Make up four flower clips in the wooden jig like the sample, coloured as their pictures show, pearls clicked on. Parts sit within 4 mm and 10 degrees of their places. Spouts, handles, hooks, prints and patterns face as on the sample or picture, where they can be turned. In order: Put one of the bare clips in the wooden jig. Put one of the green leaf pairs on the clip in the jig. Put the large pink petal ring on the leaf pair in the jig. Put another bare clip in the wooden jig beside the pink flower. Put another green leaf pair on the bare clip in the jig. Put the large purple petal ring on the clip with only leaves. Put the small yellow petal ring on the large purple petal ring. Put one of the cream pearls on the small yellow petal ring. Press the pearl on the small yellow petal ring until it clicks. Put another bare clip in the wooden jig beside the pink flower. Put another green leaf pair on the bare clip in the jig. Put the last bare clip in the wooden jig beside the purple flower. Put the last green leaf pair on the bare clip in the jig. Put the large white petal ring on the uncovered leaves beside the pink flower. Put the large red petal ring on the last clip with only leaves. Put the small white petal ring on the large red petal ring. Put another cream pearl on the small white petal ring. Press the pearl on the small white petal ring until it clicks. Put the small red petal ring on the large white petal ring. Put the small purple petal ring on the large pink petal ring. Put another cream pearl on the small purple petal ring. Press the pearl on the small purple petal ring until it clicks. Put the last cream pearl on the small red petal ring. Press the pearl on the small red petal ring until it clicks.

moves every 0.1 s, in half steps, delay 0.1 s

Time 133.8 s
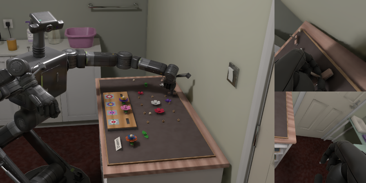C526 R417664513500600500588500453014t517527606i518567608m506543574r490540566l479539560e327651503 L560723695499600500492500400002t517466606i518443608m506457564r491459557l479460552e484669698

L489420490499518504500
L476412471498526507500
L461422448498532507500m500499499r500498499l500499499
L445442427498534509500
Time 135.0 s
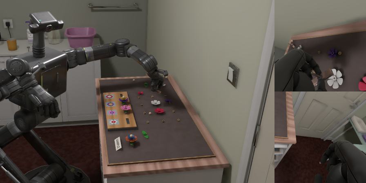C526 R416664513500600500588500453014t517527606i518567608m506543574r490540566l479539560e327651503 L529703653485599502435492425003t517466606i518443608m506455562r490457556l478458551e482650703

L430498406498534509500e506470457
L430498408498534509500
L430498408496534509500
L430498406496536509500e506476439
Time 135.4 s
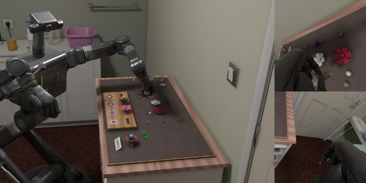C526 R416664513500600500588500453014t517527606i518567608m506543574r490540566l479539560e327651503 L515703634480598505419487442003t517466606i518443608m506455562r490457556l478458551e483645694

L430500408498534509500e502472440
L430500408498534509500e502482434
L431512412496534509500e503498437
L437528419498532509500
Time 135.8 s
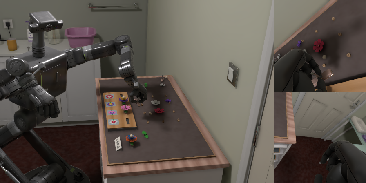C526 R416664512500600500588500453014t517527606i518567608m506543574r490540566l479539560e327651503 L501704616476597509409481463003t517466606i518443608m506455562r490457556l478458551e484642681

L451540434498528507500
L464548453498524507500
L479550474497518505500
L489542490499512502500
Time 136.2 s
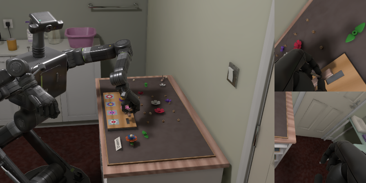C526 R416664512500600501588500453014t517527606i518567608m506543574r490540566l479539560e327651503 L493713605474596513405477479003t517466606i518443608m506455562r490457556l478458551e485646672

L496528499
L498512500498502500500
hold
hold
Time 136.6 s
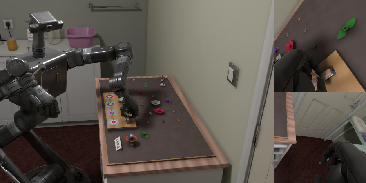C526 R416664513500600500588500453014t517527606i518567608m506543574r490540566l479539560e327651503 L492717604474596513405476482003t517466606i518443608m506455562r490457556l478458551e485648672

hold
hold
hold
L501498504
L501498506
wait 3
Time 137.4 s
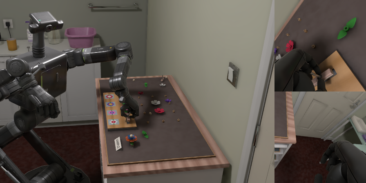C526 R416664513500600500588500453014t517527606i518567608m506543574r490540566l479539560e327651503 L493717605474596513405476482003t517466606i518443608m506455562r490457556l478458551e485648672

hold
L499502502
L497506503
L497510503500502500500
L497510503
L499508504
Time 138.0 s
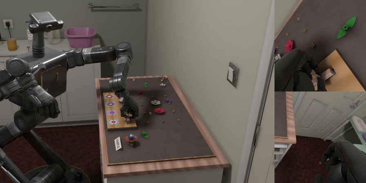C526 R416664513500600500588500453014t517527606i518567608m506543574r490540566l479539560e327651503 L492719605474596513404476483003t517466606i518443608m506455562r490457556l478458551e485649672

L501506504
L503502503
L502500501501502494500
L500500500502504483500
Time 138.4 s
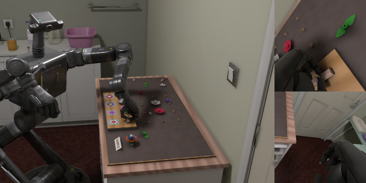C526 R416664513500600500588500453014t517527606i518567608m506543574r490540566l479539560e327651503 L493720605474596513404476483003t517466606i518443608m506455562r490457556l478458551e485650672

L496500501504506472500
L494500499505506468500
L494500499503504470500
L498500499499502480500
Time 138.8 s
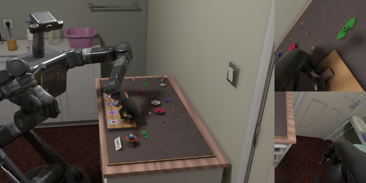C526 R416664513500600500588500453014t517527606i518567608m506543574r490540566l479539560e327651503 L493721605492598516401494486003t518466606i518443608m506455562r490457556l478458551e485648668

L498502500493502487500
L500504502488502493500
L499506504483500496500
L499506504477500497500
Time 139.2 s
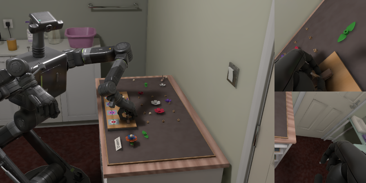C526 R416664513500600500588500453014t517527606i518567608m506543574r490540566l479539560e327651503 L493721605501599511401502487003t517466606i518443608m506455562r490457556l478458551e485649670

L497504505479500497500
hold
hold
hold
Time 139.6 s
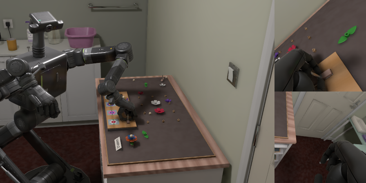C526 R416664513500600500588500453014t517527606i518567608m506543574r490540566l479539560e327651503 L493722605502600500401502487003t517466606i518443608m506455562r490457556l478458551e485650674

hold
Lt501496498i501505497
L500496502t500499499i500502499
Lt500501500i500499500
Lt500502500
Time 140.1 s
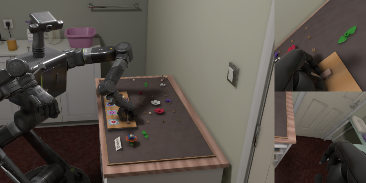C526 R416664512500600500588500453014t517527606i518567608m506543574r490540566l479539560e327651503 L493722605502600500401502487003t517466606i518442608m506455562r490457556l478458551e485650674

Lt500503500i500498500
Lt500503500i500498500
Lt500504500i499494500m500501502r500501501l500501501
Lt500502500i499495499m500501506r500500503l501503503
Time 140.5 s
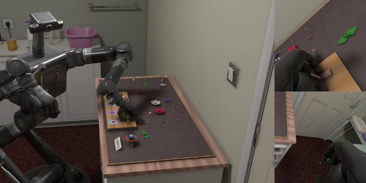C526 R416664512500600501588500453014t517527606i518567608m506543574r490540566l479539560e327651503 L493722604502600500401502487008t517470606i518439609m506455562r490457556l478458551e485650674

Lr500501504l500501504
L499490502m500500506r500502507l500501503
L499476502i500499500m500500506l501500505
L502452500500498500500r500501505
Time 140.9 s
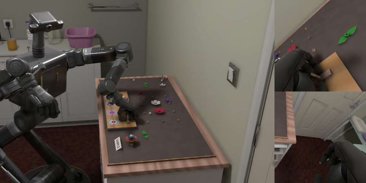C526 R416664513500600500588500453014t517527606i518567608m506543574r490540566l479539560e327651503 L493721605502600500401502487011t517472606i517435608m506456570r490459562l478461555e485649674

L507430494500496500500m500500503r500500502l501500504
L521420476498492500500r500500501l500500502
L540426451499490502500r500500501
L561446430500488502500
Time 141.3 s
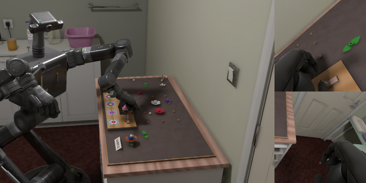C526 R416664513500600500588500453014t517527606i518567608m506543574r490540566l479539560e327651503 L496708601502600500401502483012t517472606i518434608m506456574r490460566l479461559e484643672

L570476417500488502500
L568512417500488500500
L561546428498488500500
L543566448498488500500
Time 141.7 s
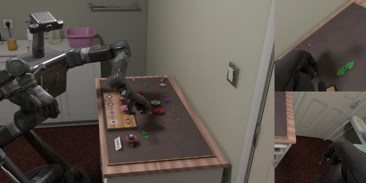C526 R416664512500600500588500453014t517527606i518567608m506543574r490540566l479539560e327651503 L509705585500600501403500475012t517472606i518434608m506456574r490460566l479461559e481646655

L526574473498490500500
L510568491500494498500
L502552501500496498500
L499532502
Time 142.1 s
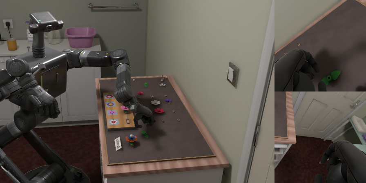C526 R416664513500600500588500453014t517527606i518567608m506543574r490540566l479539560e327651503 L514719580500600501405500469012t517472606i518434608m506456574r490460566l479461559e480654649

L499514502
hold
hold
hold
L505508503
